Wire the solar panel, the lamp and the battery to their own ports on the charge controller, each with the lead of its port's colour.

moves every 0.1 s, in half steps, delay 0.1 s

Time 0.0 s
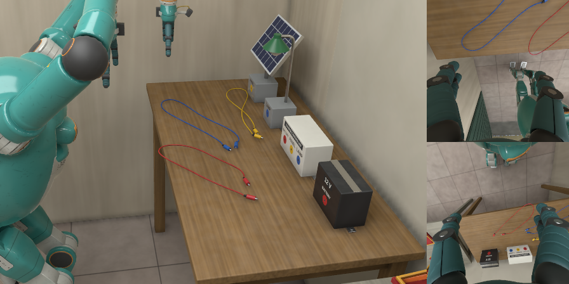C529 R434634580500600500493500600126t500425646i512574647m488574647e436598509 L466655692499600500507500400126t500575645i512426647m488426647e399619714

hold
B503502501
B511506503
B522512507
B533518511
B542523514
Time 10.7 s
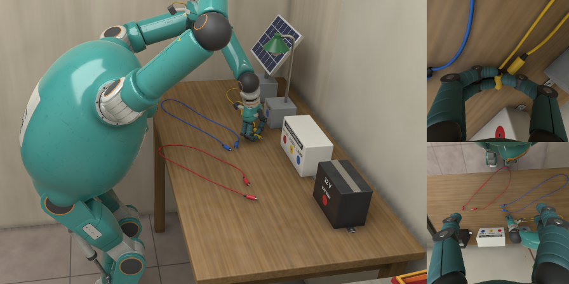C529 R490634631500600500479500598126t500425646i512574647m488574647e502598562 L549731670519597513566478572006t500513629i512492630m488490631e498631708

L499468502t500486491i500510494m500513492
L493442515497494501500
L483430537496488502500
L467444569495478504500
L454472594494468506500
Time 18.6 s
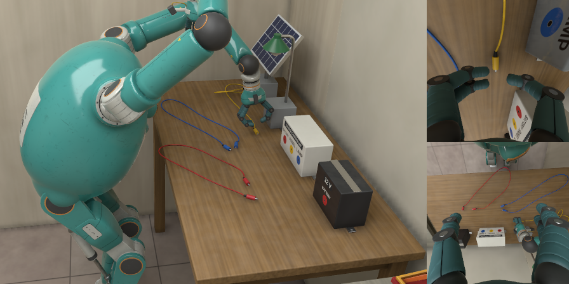C529 R490634631500600500479500598126t500425646i512574647m488574647e502598562 L549721676520598499596480521026t500522629i512479631m488479630e491632726

hold
hold
L501506503
L498512506499502502500
L498522511499504502500
L500530512499504502500
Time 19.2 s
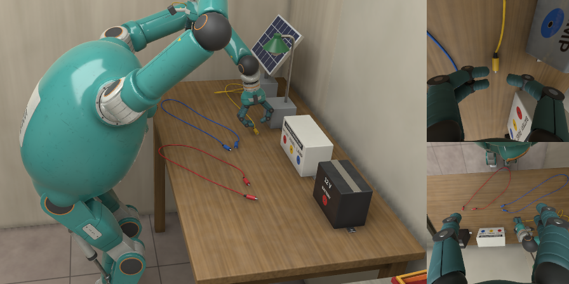C529 R490634631500600500479500598126t500425646i512574647m488574647e502598562 L549722677520598499596480521026t500522629i512479631m488479630e491633726

L500534514500504500500
L500532512500504500500
L497526508
L500516504
L499508502
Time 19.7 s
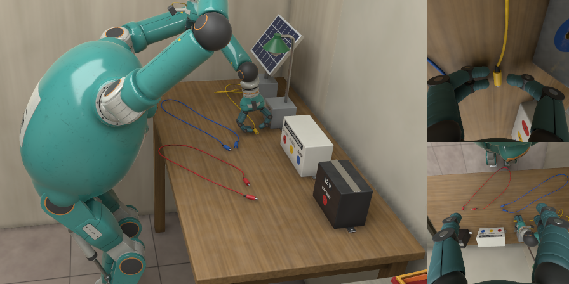C529 R491634631500600500479500598126t500425646i512574647m488574647e502598562 L549730680519598498597481517026t500522629i512479631m488479630e492638728

hold
hold
hold
L500502500t500494500i500505500m500504500
hold
Lm500504500
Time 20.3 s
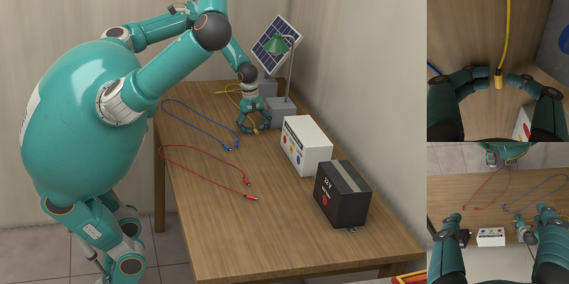C529 R490634631500600500479500598126t500425646i512574647m488574647e502598562 L549731680519598498597482517022t500520629i512481630m488480630e492638728

L500502500t500497500i500505500m500504500
Lt500498500i500505500m500504500
Lt500498500m500504500
Lt500497500i500504500m500505500
Lt500496500i500504500m500504500
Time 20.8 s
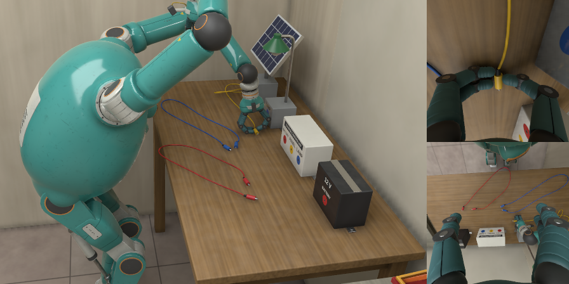C529 R490634631500600500479500598126t500425646i512574647m488574647e502598562 L549732680519598498597481517011t500515629i512488630m488486630e492639728

Lt500499500i500504500m500504500
Li500500501m500500501
Lt500493495i500505497m500505497
Lt500486490i500510493m500510493
Lt500482487i500515490m500515490
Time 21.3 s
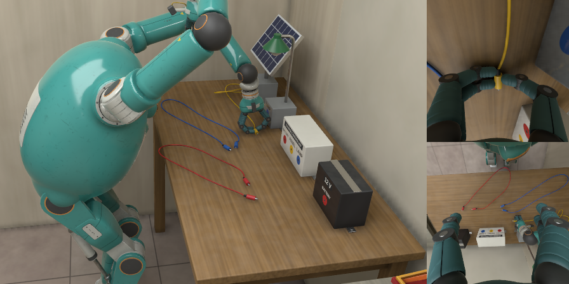C529 R490634631500600500479500598126t500425646i512574647m488574647e502598562 L549732680519598498597481517006t500513629i512490630m488489630e492638728

Lt500481487i500515491m500516491
hold
hold
L500486500i500516490m500517490
L501468498500498500500t500481486
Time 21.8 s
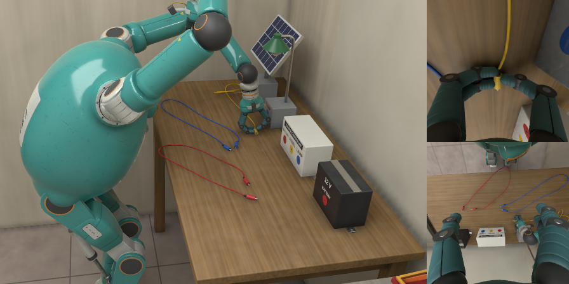C529 R490634631500600500479500598126t500425646i512574647m488574647e502598562 L549732680519598498597482517005t500512629i512491630m488489631e492639728

L503444485498486503500
L502430468497472508500e506462473
L503442443497452512500e517468444
L506466423496436514500e528486427
L504488417492430516500e531504425
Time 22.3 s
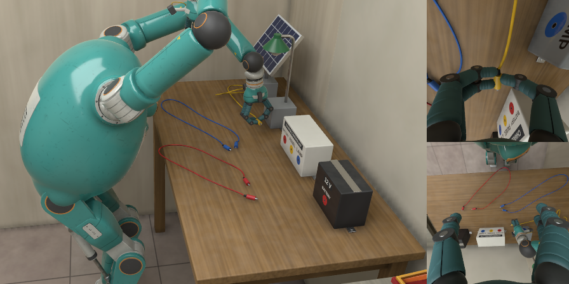C529 R490634631500600500479500598126t500425646i512574647m488574647e502597561 L549718671513599500590488543005t500512629i512491630m488489631e493631722

L504490417489428514500e525504431
L504492417487428513500e521506435
L504494417486428510500e516506439
L504494417483428508500
L505494418482428505500
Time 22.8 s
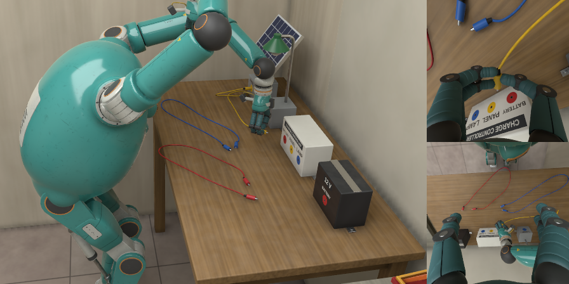C529 R490634631500600500479500598126t500425646i512574647m488574647e502598562 L550715649503600494544504590005t500512629i512491630m488489631e499633704

L507498419481428504500
L514502423482430503500
L534520443486444500500
L552538467491462499500
L550540489496480500500
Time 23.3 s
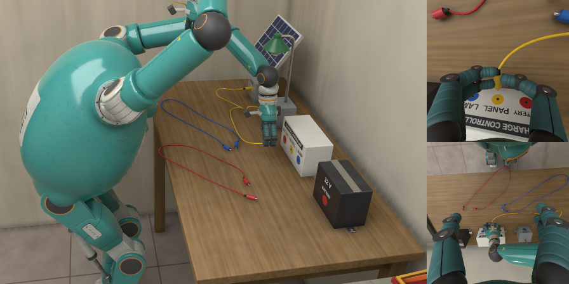C529 R490634631500600500479500598126t500425646i512574647m488574647e502597562 L554716630507598483490518598005t500512629i512491630m488489631e501635691

L535526501
L517512504
hold
hold
hold
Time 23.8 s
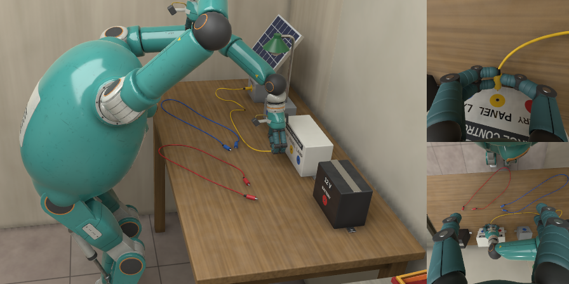C529 R490634631500600500479500598126t500425646i512574647m488574647e502597562 L562722629508598482482520596005t500512629i512491630m488489631e503643686

hold
L506498502
L512498503
L517500504
L520500506498498499500
L518500505
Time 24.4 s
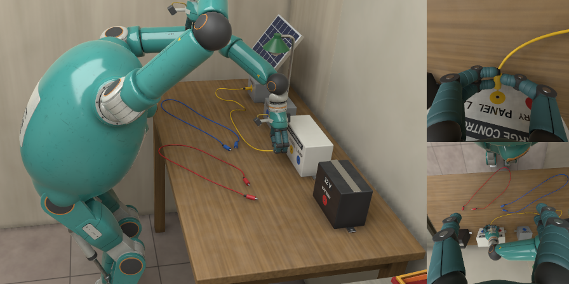C529 R490634631500600500479500598126t500425646i512574647m488574647e502597561 L564722630508598482482520596005t500512629i512491630m488489631e503645685

L516500505
L512500503
L512500503
L515500503
L515500503
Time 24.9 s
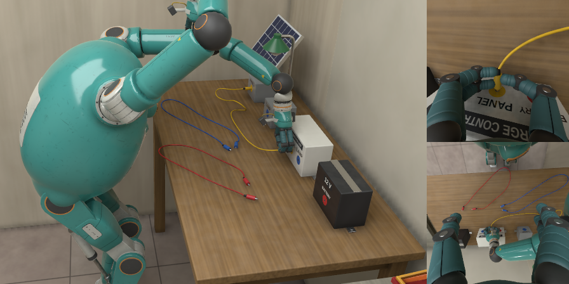C529 R490634631500600500479500598126t500425646i512574647m488574647e502597561 L568722631509598481481521596005t500512629i512491630m488489631e503648683

L518498505
L520498506
hold
hold
L513498506
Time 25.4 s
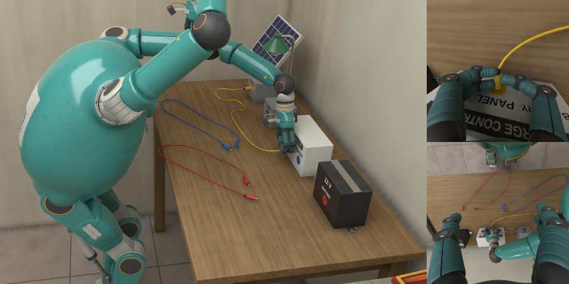C529 R490634631500600500479500598126t500425646i512574647m488574647e502597561 L570722631508598481481520596005t500512629i512491630m488489631e503650680

hold
hold
L503498502
L497498501
hold
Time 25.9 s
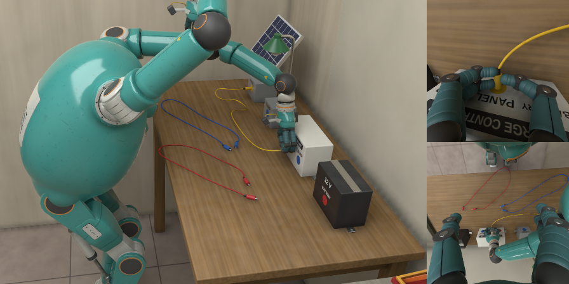C529 R490634631500600500479500598126t500425646i512574647m488574647e502597561 L570722631509598481481521596005t500512629i512491630m488489631e503650680

L497498501
hold
hold
L500500500
hold
hold
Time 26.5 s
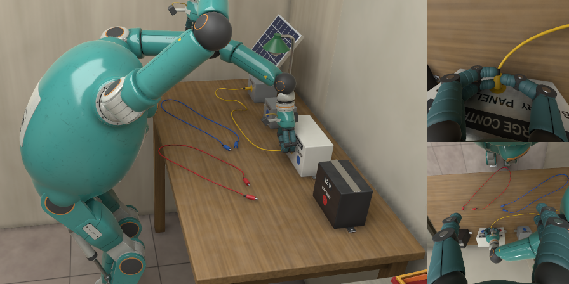C529 R491634631500600500479500598126t500425646i512574647m488574647e502597561 L570722631509598481481521596005t500512629i512491631m488489631e503650681

hold
Lm500518489
Lt500485490i500512493m500513492
L497498501t500497497i500500497m500502497
Lt500508500i500490500m500492499
Lt500511501i500487500m500490500
Lt500512501i500488501m500490500
Lt500505500i500494500m500495500
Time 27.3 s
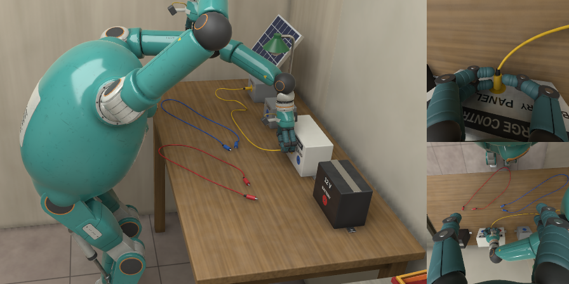C529 R491634631500600500479500598126t500425646i512574647m488574647e502597561 L570722631509598481481520596016t500517629i512485630m488484630e503649681

Li500498500
L500500500
L497490501
L491476499
L470456495500504500500
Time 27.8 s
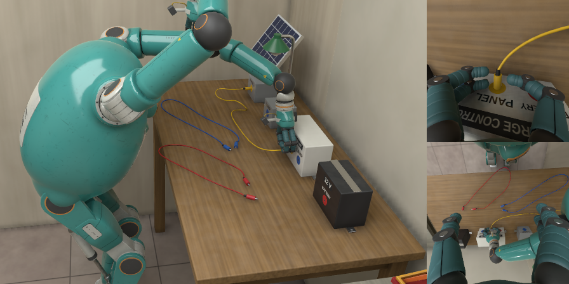C529 R491634631500600500479500598126t500425646i512574647m488574647e502597561 L570721631509598481481520596027t500523629i512479630m488479630e503648682

L449444491502510501500
L441456500504532500500
L441478510506558502500
L449496517506572502500
L458502521507574500500
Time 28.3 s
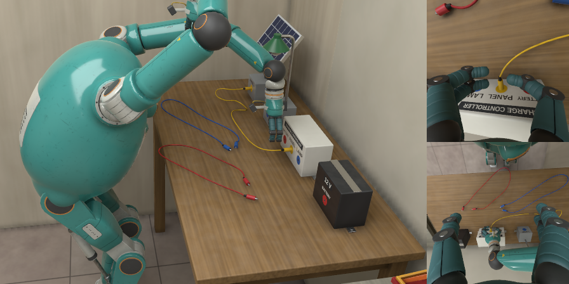C529 R490634631500600500479500598126t500425646i512574647m488574647e502597561 L557711631505598482504518598027t500523629i512479630m488479630e501636691

L463504521508574498500
L464504519509576497500
L464506519508576495500
L465508521506574494500
L467508522505574496500
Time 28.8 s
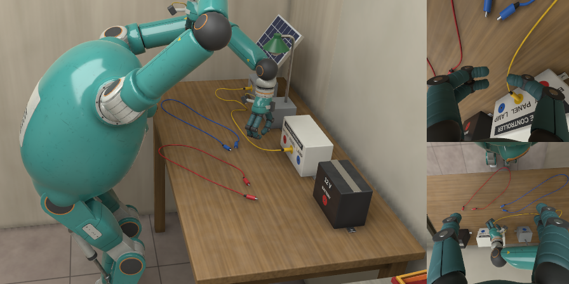C529 R490634631500600500479500598126t500425646i512574647m488574647e502597561 L547712637497599489567510573027t500523629i512479630m488479630e501636698

L467508522504574493500
L463510524503576492500
L460514525503574492500
L457524527502570494500
L453534529500562496500e490504541
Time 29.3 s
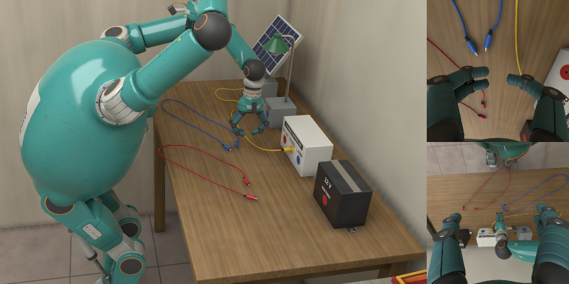C529 R490634631500600500479500598126t500425646i512574647m488574647e502597561 L537715643498600494599503513027t500523629i512479630m488479630e499636706

L459534526499540497500
L472528518499516497500
L485518509500504500500
hold
hold
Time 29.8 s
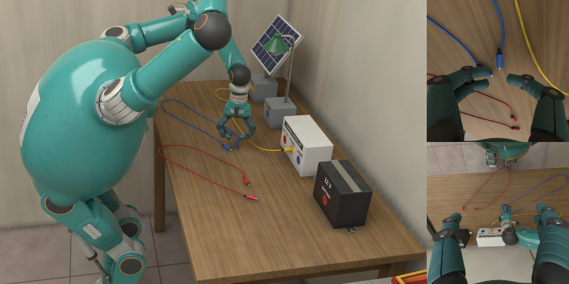C529 R490634631500600500479500598126t500425646i512574647m488574647e502597561 L528722649499600495598500482027t500523629i512479630m488479630e498637714

hold
L501506503
L503512507
L506520513
L507528519500498500500
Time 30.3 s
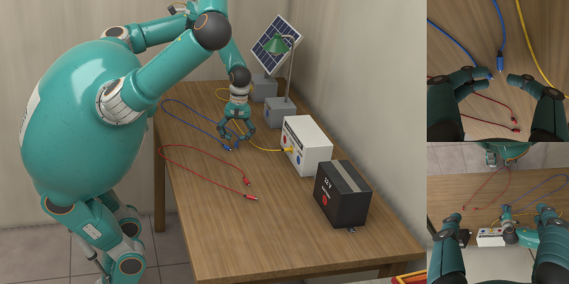C529 R490634631500600500479500598126t500425646i512574647m488574647e502597561 L529724650498600495598501482027t500523629i512479630m488479630e498638714

L506534520
L505534518
L504526512
L501518506
L502508501
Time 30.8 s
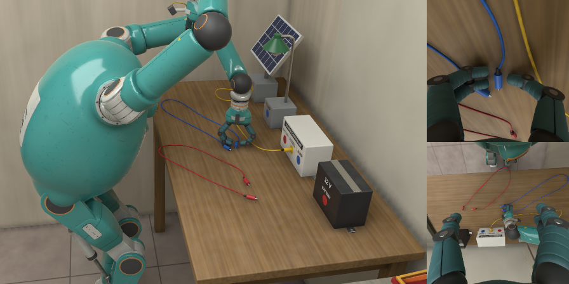C529 R491634631500600500479500598126t500425646i512574647m488574647e502597561 L530732654498600495599501483027t500523629i512479630m488479630e498643716

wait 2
Li500500501
Lt500495500i500504500m500504500
Lt500494500
L500502500i500504500m500504500
Li500504500m500504500
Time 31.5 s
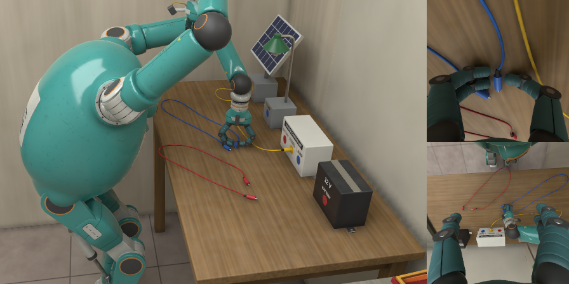C529 R490634631500600500479500598126t500425646i512574647m488574647e502597561 L530732654498600495599501483019t500518629i512482630m488482630e498643716

Lt500498501i500504501m500504501
Lt500498500i500504501m500504500
Lt500497500i500504501m500505500
Lt500497500i500504501m500505500
Lt500496500i500504500m500505500
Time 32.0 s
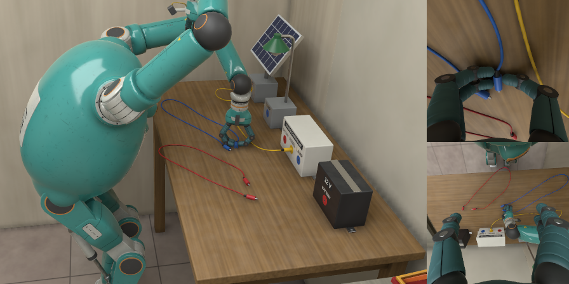C529 R490634631500600500479500598126t500425646i512574647m488574647e502597561 L530732654498600495599501483011t500515630i512487630m488487630e498643716

Lt500501500i500502500m500499500
Lt500494496i500505498m500505497
Lt500487491i500510494m500511493
Lt500482487i500514491m500516490
Lt500482487i500515491m500516490
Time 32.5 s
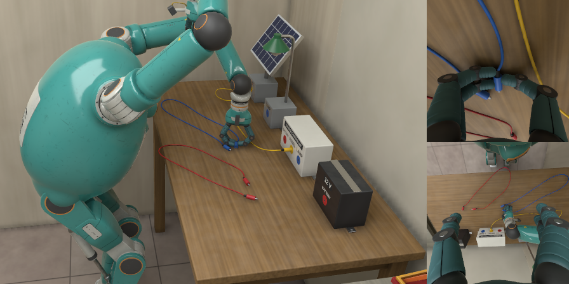C529 R490634631500600500479500598126t500425646i512574647m488574647e502597561 L530732654498600495599501483007t500513629i512489630m488489630e498643716

Lt500483489m500516491
hold
Lt500483488
L500498500m500516491
L500484500
L501466503501496498500
L502444516500480493500
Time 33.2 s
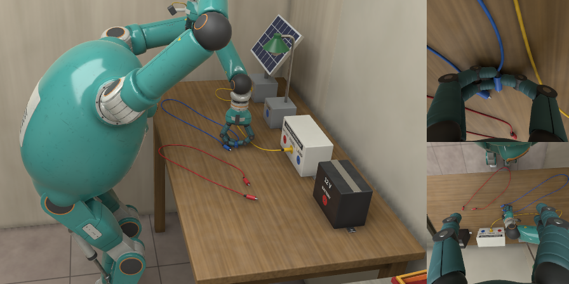C529 R491634631500600500479500598126t500425646i512574647m488574647e502597561 L530731654498600495599501483005t500512628i512490629m488490630e498643717

L501430532500462488500
L505442548504442483500e469440533
L505468558505426482500e470446524
L507486559507420481500e479462515
L506494561512420481500e486470503
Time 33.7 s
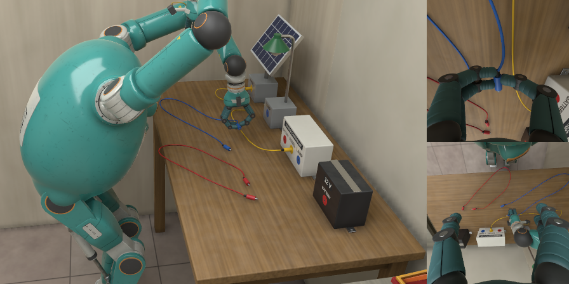C529 R490634631500600500479500598126t500425646i512574647m488574647e502597561 L531718662510599498598490516005t500512628i512490629m488490630e491629724

L509490560515420481500
L510492559515418484500
L509496560519418489500
L512494560521418490500
L516496560523420494500e516500465
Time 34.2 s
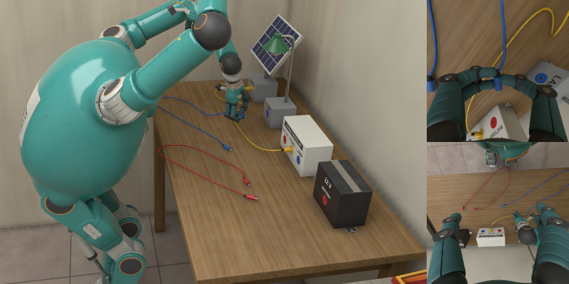C529 R490634631500600500479500598126t500425646i512574647m488574647e502597561 L533715681519595526553468579005t500512628i512490629m488490630e490624722

L523502560522422495500e520510461
L543520551520434499500
L558536542514450500500
L553538525509472501500
L537526509
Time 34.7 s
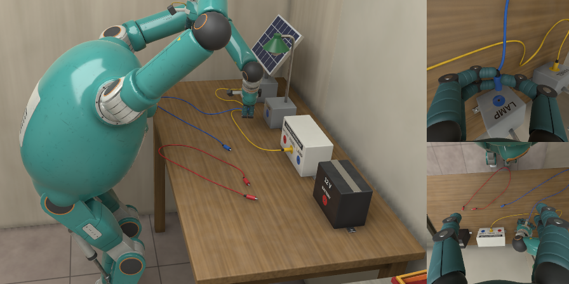C529 R490634631500600500479500598126t500425646i512574647m488574647e502597562 L542719695497587549496451587005t500512628i512490629m488490630e497631712

L518512502
hold
hold
hold
L507502500498500499500
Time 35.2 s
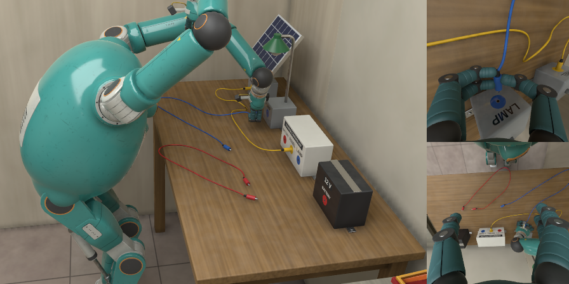C529 R490634631500600500479500598126t500425646i512574647m488574647e502597562 L547722697495586550492450586005t500512628i512490629m488490630e499636709

L514502500
L521502501
L522502502499500497500
L519502503
L517502504
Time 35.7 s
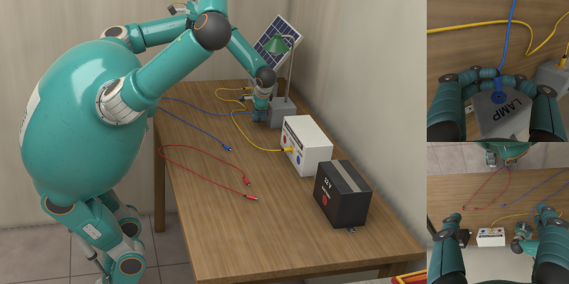C529 R491634631500600500479500598126t500425646i512574647m488574647e502597561 L551723697496587549492451587005t500512628i512490629m488490630e500638707

L515500503
L515500503
L512500503
L514500504
L518498505
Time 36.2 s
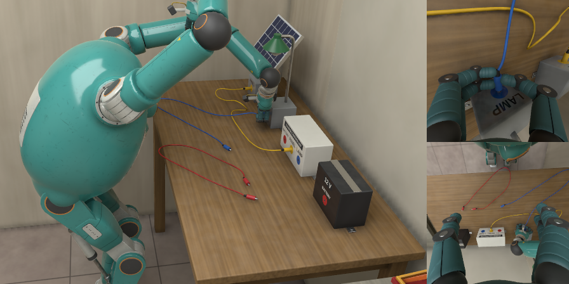C529 R490634631500600500479500598126t500425646i512574647m488574647e502597561 L554723698496587549492451587005t500512628i512490629m488490630e500640706

L519500503
L517500504
hold
hold
hold
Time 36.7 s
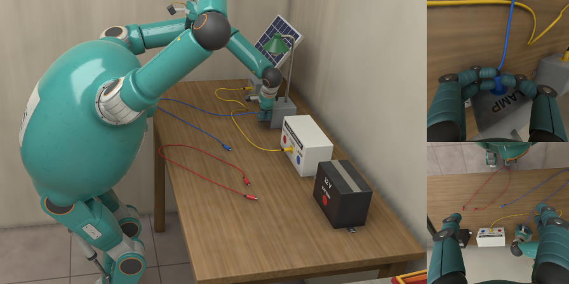C529 R490634631500600500479500598126t500425646i512574647m488574647e502597561 L556723698496587549492451587005t500512628i512490629m488490630e501641705

L504500500
L498500499
hold
L498500499
hold
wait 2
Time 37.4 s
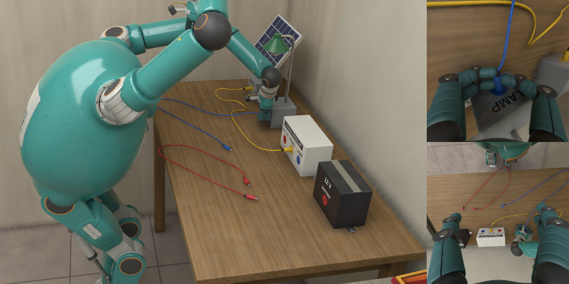C529 R491634631500600500479500598126t500425646i512574647m488574647e503597561 L556723698496587549492451587005t500512628i512490629m488490630e501640705

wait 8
R503514502500504500500t500508500i500492500m500492500 Lt500484489i500513493m500514492
R509532504500512500500t500512500i500488500m500488500 Lt500494496i500503497m500505496
R520560506501522498500t500511500i500489500m500489500 Lt500505500i500493500m500493499
R527584510501530498500t500509499i500490499m500490499 Lt500510502i500489501m500490500
R532604513499536497500t500507500i500489500m500489500e522524500 L500500500t500511502i500488501m500489500
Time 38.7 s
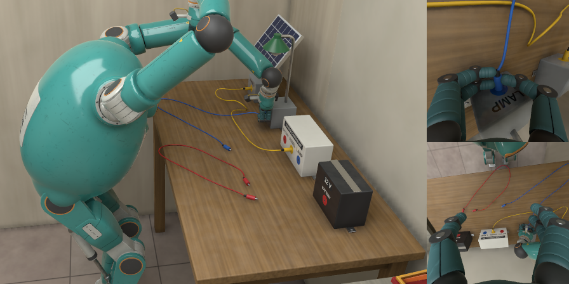C529 R493641632501600500488500599110t500436646i512563647m488563647e504600561 L556723698496587549492451587008t500513628i512489629m488488630e501640705

R534612514499538497500t500506500i500489500m500489500e521524504 Lt500508501i500493501m500493501
R535614513501538498500t500506500i500488500m500488500e523528508 Lt500502500m500497501
R536616514501540498500t500507500i500489497m500489497 L500498500
R536614514501540498500t500507500i500489493m500489493 L497486501i500501500
R535614516499540497500t500508500i500488487m500488487 L488472500m500501500
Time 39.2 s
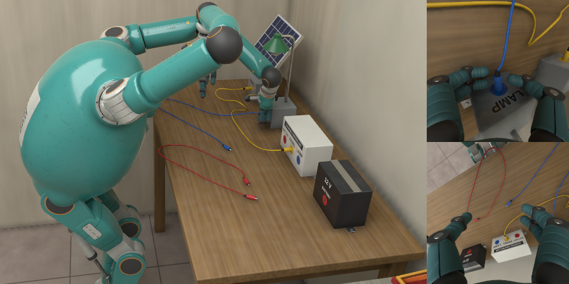C529 R502670636502600499523500597083t500446646i512546646m488546646e511607563 L556723698496587549492451587027t500523630i512478630m488478631e501640705

R535614516499540497500t500508498i500488487m500488487e527536532 L468452498
R535616513499540497500t500509494i500489491m500489491e525538535 L444438495497500501500
R536614514499540497500t500509491i500490496m500490496e528546534 L422432495484500499500
R538612515499538497500t500510487i500491498m500491498e528554537 L408432495472498499500
R540602519501530498500t500511489i500494499m500494499e523550538 L406430499461498498500
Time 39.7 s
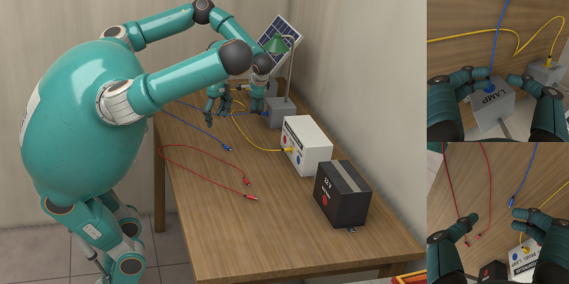C529 R512701639503600497558501582052t500459641i512528631m488528631e519619572 L544710697497589545492455589026t500522630i512479630m488479631e494627715

R541590517501520498500t500509492i500496499m500496499e521554530 L407432497455500500500
R535564513501510498500t500507497i500498500m500498500e514540523 L413434499453500499500
R523538508t500506499e507524514 L420442499458498499500
R513514506t500505500e502508508 L442454498469498499500
Rt500504500e503508499 L465474499481500500500
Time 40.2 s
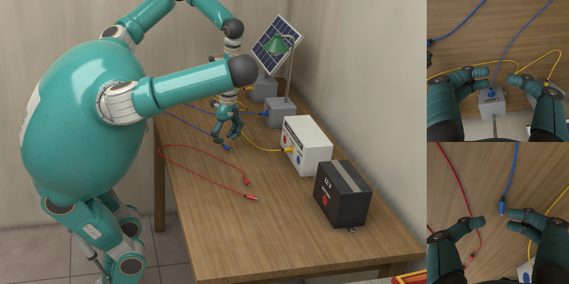C529 R521722643503600496570500571032t500473629i512522631m488522631e524630580 L521693696500600509490491599026t500522630i512479630m488479631e470617742

Rt500506499i500497499m500497499 L486490500490500501500
Rt500501500i500499500m500499500
Rt500504498i500496498m500496498 L500500500
Rt500500501i500501500m500501500
hold
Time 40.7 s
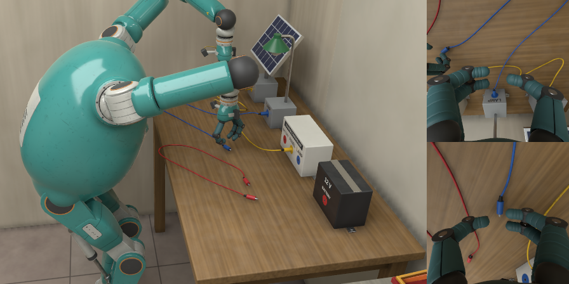C529 R522722644504600496570500571023t500479628i512519630m488519630e524631579 L516689695500600500490500600026t500522630i512479630m488479631e464617747

R501504503i500502501m500502501
R500510504
R497520508
R495526511
R494530513500502500500
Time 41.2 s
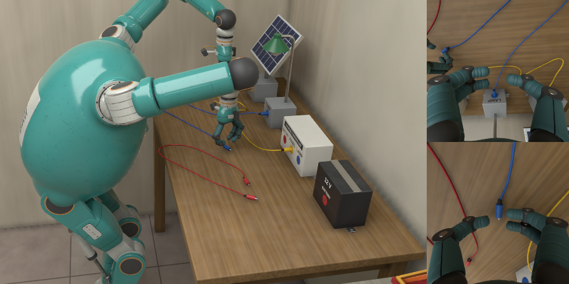C529 R522725645504600496570500571025t500478630i512521630m488521630e524633581 L516689695500600500490500600026t500522630i512479630m488479631e464617747

R494528513
R495522508
R498514503
R499506502
hold
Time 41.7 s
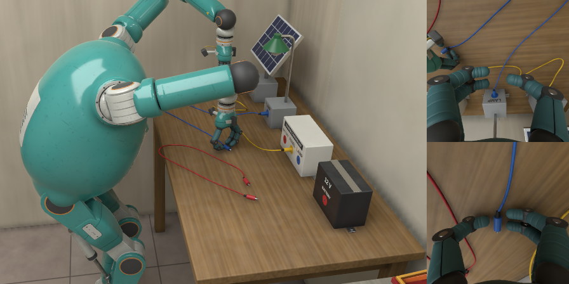C529 R521731647504600496571500570025t500478630i512521630m488521630e525637585 L516689695500600500490500600026t500522630i512479630m488479631e464617747

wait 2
R501502498
R501504498
R501506498
R501506498
R502506497
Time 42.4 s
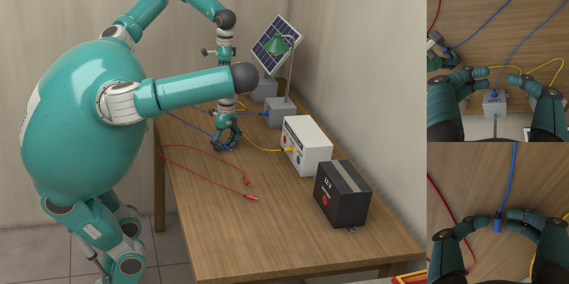C529 R521732647504600496571500570025t500478630i512521630m488521630e525637585 L516689695500600500490500600026t500522630i512479630m488479631e464617747

R500500500
Rt500499500i500501501
hold
hold
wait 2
Rt500505500i500495500m500495500
